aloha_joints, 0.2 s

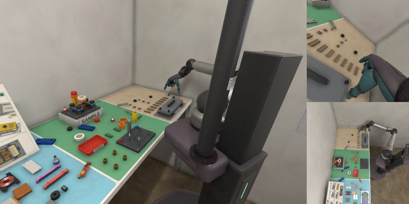R joints 78 81 92 88 -67 57 -24, 567 -209 98, 0 0 -100, 86 50 0, 71, tips 16 -11 123, 15 105 124, 6 43 75, -10 40 66, -21 39 60. Torso joints 624. Base. Camera -301 518 487, 77 -50 -41, -52 -85 6
[1.366, 1.414, 1.599, 1.535, -1.167, 1.002, -0.422, 0.73, 0.016, -0.011, 0.123, 0.015, 0.105, 0.124, 0.006, 0.043, 0.075, -0.010, 0.040, 0.066, -0.021, 0.039, 0.060, 0.624, 0.000, 0.000, 0.000]

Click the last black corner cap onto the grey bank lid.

[1.364, 1.403, 1.600, 1.532, -1.172, 0.997, -0.413, 0.49, 0.016, 0.005, 0.125, 0.015, 0.088, 0.126, 0.006, 0.044, 0.074, -0.010, 0.041, 0.065, -0.021, 0.039, 0.060, 0.624, 0.000, 0.000, 0.000]
